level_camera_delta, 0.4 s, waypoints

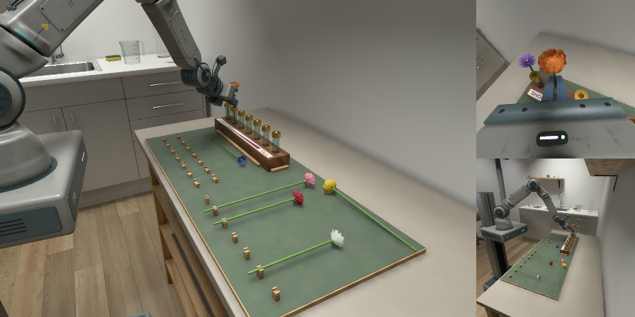R -24 317 1097, 46 57 68, 83 0 -56, 4. Base. Camera 1273, -1 44 90, 100 2 0

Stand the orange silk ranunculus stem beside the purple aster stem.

R500500501500500500515 B500500500
